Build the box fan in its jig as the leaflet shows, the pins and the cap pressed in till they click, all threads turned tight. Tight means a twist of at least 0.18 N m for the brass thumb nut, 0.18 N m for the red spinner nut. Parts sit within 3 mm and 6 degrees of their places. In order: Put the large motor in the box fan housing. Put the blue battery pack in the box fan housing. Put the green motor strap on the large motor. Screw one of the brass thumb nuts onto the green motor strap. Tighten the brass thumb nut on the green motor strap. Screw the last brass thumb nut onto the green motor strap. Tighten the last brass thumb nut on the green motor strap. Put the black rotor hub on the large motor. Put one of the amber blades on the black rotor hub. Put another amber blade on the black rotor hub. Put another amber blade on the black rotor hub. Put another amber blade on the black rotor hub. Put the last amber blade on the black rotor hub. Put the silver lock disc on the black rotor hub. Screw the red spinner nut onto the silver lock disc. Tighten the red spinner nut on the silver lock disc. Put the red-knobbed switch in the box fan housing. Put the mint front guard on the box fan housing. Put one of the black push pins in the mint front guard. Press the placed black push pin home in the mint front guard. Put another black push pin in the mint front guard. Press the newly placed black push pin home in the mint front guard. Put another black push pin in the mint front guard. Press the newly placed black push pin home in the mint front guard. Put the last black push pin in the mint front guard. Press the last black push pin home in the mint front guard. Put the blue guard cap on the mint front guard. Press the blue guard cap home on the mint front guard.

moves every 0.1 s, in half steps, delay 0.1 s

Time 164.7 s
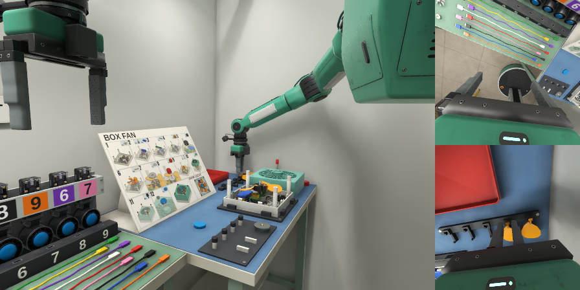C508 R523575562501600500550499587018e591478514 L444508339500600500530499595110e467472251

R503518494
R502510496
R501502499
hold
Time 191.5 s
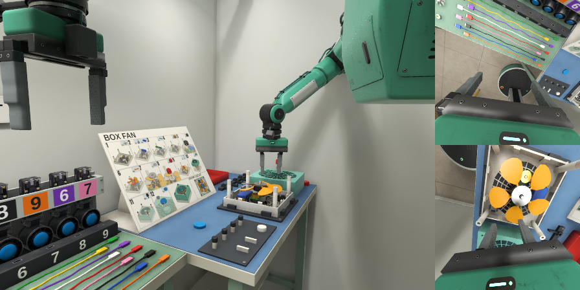C508 R546559491502600503401501517048e615450515 L444508339500600500530499595110e467472251

R550500549507596502500
R550500546506596503500
R549498548507596505500
R550498549508598503500e522470491
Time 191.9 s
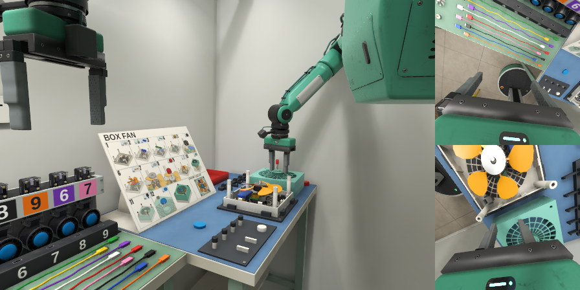C508 R556559502503600506435498576048e619441514 L444508339500600500530499595110e467472251

R550498549508596503500
R549498548508596506500
R550498546508596506500
R549498548508596506500
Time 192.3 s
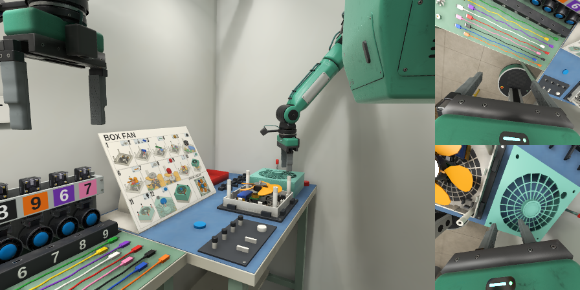C508 R566559512505600509499491600048e623434512 L444508339500600500530499595110e467472251

R550498549508596506500
R550498549510596508500
R549498548511596509500
R549496548511596509500
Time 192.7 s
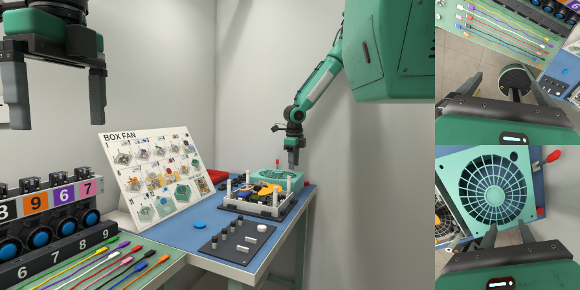C508 R576559523506599511563487577048e626429510 L444508339500600500530499595110e467472251

R549498548511596509500e515492492
R550500549512596510500e513500494
R550506549511594512500
R549520548511592512500
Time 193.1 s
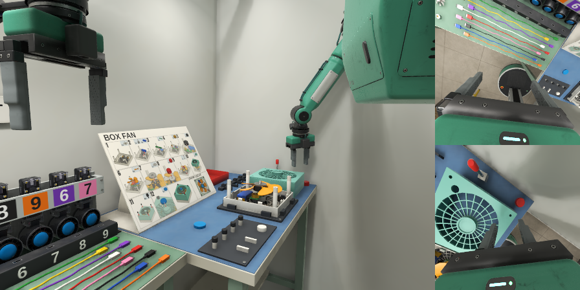C508 R586559533508599514598489518048e628427508 L444508339500600501530499595110e467472251

R545536543511588512500
R537548534511574509500
R530554527508556506500
R519548515504534504500
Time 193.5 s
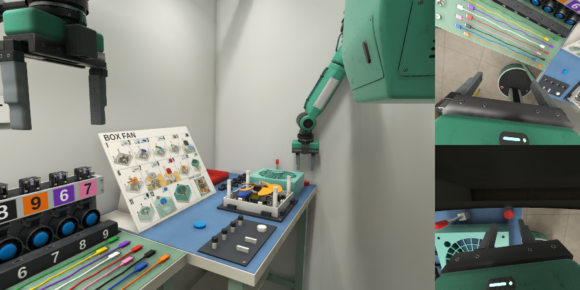C508 R595568542509598516592498462048e627430509 L444508339500600500530499595110e467472251

R510534508503518503500
R504518502
R501508499
hold
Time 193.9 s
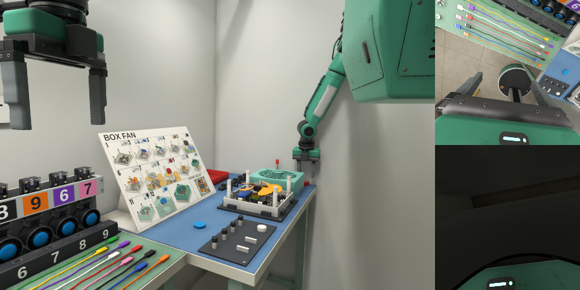C508 R597575544510598517587500451048e624437511 L444508339500600500530499595110e467472251

hold
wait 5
R501504499
R501514499
R501528499
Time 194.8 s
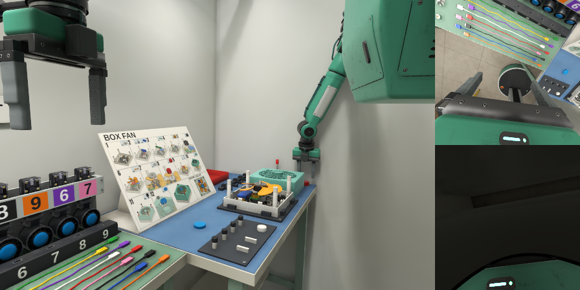C508 R597575544510598517587500451048e624437512 L444508339500600500530499595110e467472251

R501536499
R501532499
R500522497
hold
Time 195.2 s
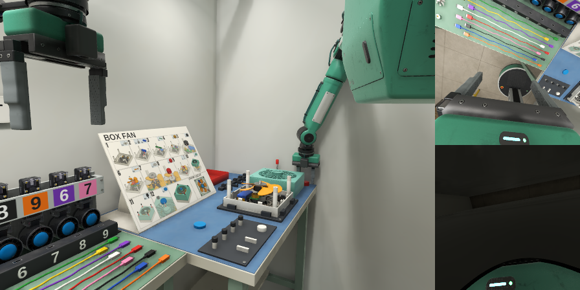C508 R597582544510598517587500451048e621443513 L444508339500600500530499595110e467472251

hold
hold
R501498499500500500460
R501498499500500500460
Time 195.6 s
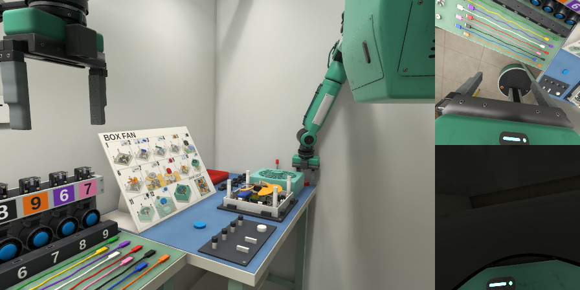C508 R597583544510598517587500451048e621444513 L444508339500600501530499595110e467472251

R501498499501502501460
R501498499501502501490
R501498499500500500490
R500498497500498500490
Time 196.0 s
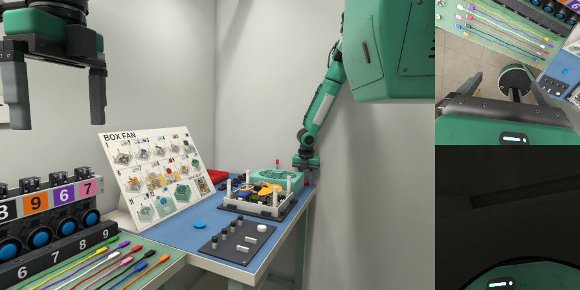C508 R597583544509598517587501450031e621444513 L444508339500600500530499595110e467472251

hold
R500498497500500500500
R503498497
hold
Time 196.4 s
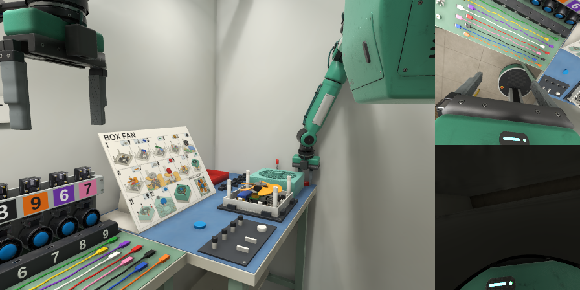C508 R597583544509598517587500451031e621444513 L444508339500600500530499595110e467472251

hold
R501488499
R501476499
R500454497
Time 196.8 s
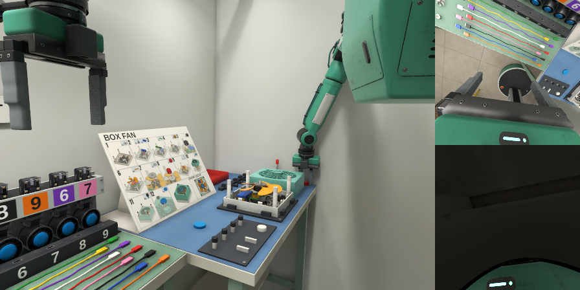C508 R597582544509598517587500451031e621443513 L444508339500600500530499595110e467472251

R497436494500496500500
R493420490497484497500
R487416482495470494500e532446479
R477426472492450491500
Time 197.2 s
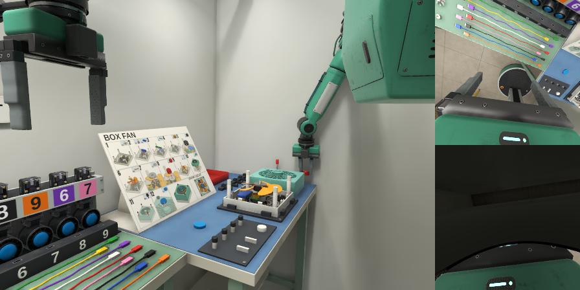C508 R596569543510598516590498457031e625434511 L444508339500600500530499595110e467472251

R468440462488430490500
R462462456486418488500
R458478454486412488500
R457490453485408487500
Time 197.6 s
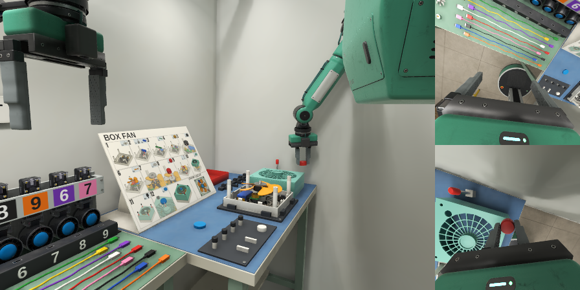C508 R589558535510599513599489507031e629426507 L444508339500600500530499595110e467472251

R457496450484406488500
R457498450485406489500
R457498450485406492500
R457498450483406491500
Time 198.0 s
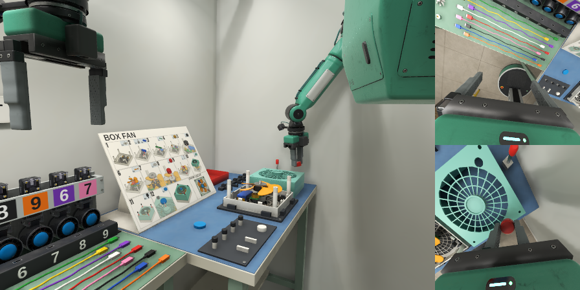C508 R579558526511599509572486568031e627427509 L444508339500600500530499595110e467472251

R457498450482406492500
R456498451483406494500
R456498451485406495500
R457498450483406496500
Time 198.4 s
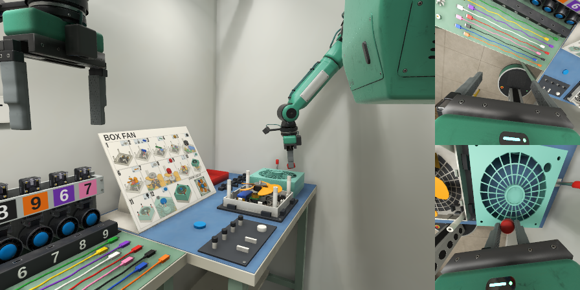C508 R570558516512599505512494599031e624431511 L444508339500600500530499595110e467472251

R458496451483406496500
R457496450482406498500
R456498451483406499500
R456498451483406499500
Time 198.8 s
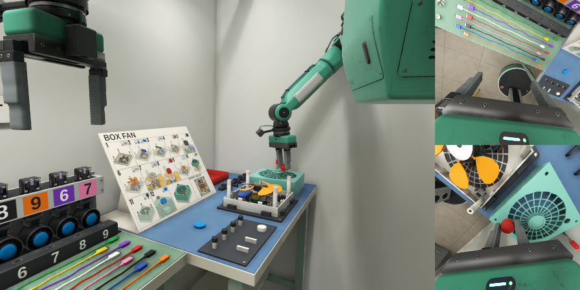C508 R561557506513599500448506585031e621437513 L444508339500600500530499595110e467472251

R457498453483408499500
R458498451483408502500
R457498450481406503500
R457496450481406503500
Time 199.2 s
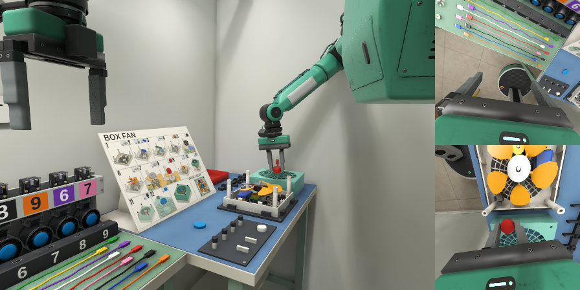C508 R552558496514599497407514533031e617446515 L444508339500600500530499595110e467472251

R456498451481406503500
R456498451481406506500
R458498451481408506500e463544504
R461498454481412506500
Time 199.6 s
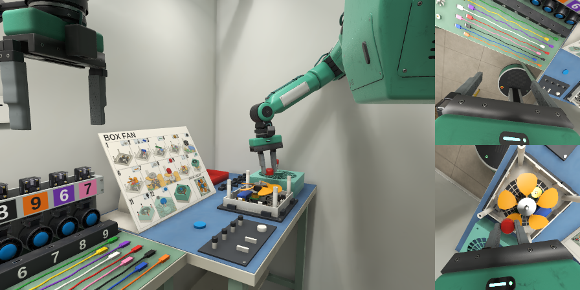C508 R542558487515599493407511465031e612456515 L444508339500600500530499595110e467472251

R462498459483420508500
R472504466486438505500
R481506476491456505500
R489506485494474503500
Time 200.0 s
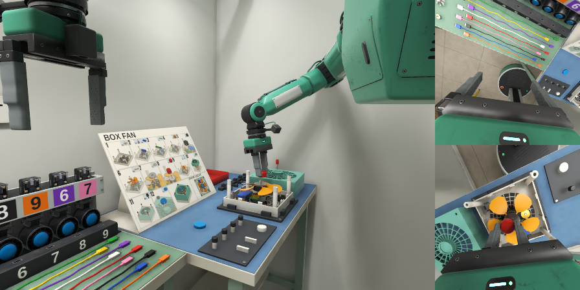C508 R535558479516598489436502423031e605463516 L444508339500600501530499595110e467472251

R496502493497488503500
R500500497499496501500
hold
hold
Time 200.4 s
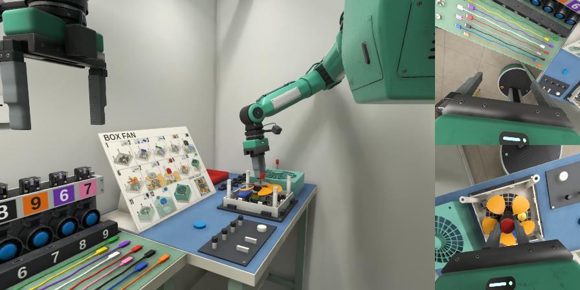C508 R534559478515598489443499418031e603465516 L444508339500600501530499595110e467472251

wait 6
R500506497
R500512497
R501514499
R503510500
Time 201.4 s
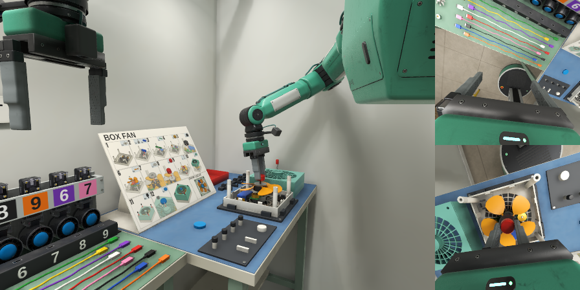C508 R534561478515598489443499418031e603466516 L444508339500600501530499595110e467472251

R501510499
R501508499
R501504499
hold
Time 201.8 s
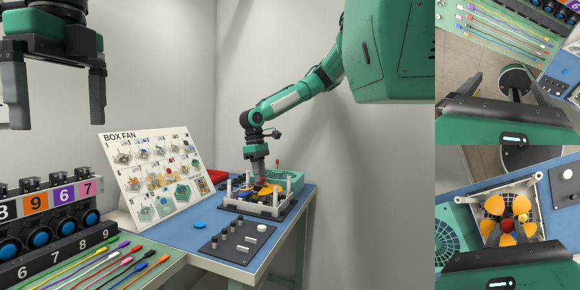C508 R534563478515598489443500418031e602468515 L444508339500600501530499595110e467472251

hold
R501502499500500500510
hold
hold
hold
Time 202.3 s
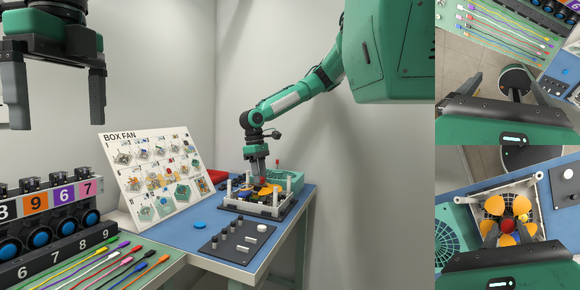C508 R534563478516598489443500418041e602468515 L444508339500600501530499595110e467472251

R500496497503500503500
R500496497505500506500
R501496499507500510500
R501498499509500513500
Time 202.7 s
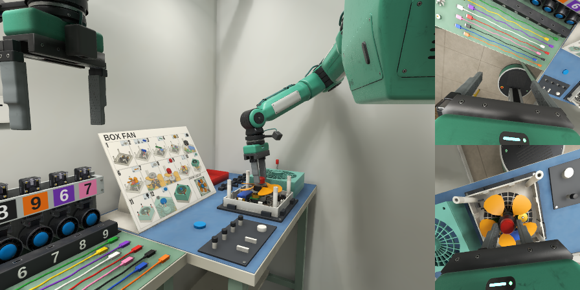C508 R534563478513599491443500418041e603467515 L444508339500600501530499595110e467472251

R501498499511500515500
R501498499511500515500
R501498499508500512500
R501498499505500509500
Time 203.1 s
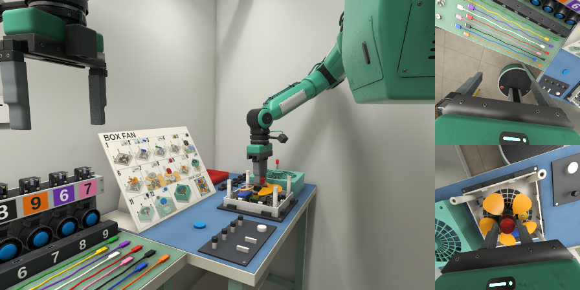C508 R534563478503600498443500418041e605465516 L444508339500600501530499595110e467472251

R501498499504500504500
R501500499
hold
R501500499
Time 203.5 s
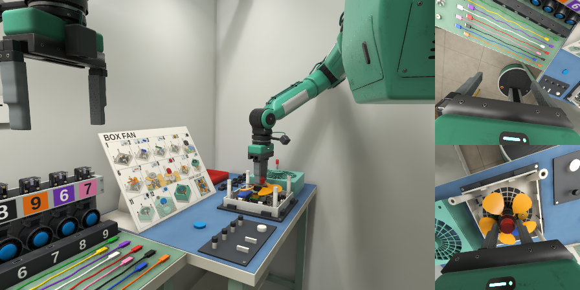C508 R534563478500600500443500418041e606464516 L444508339500600501530499595110e467472251

R501500499500500500460
hold
hold
hold
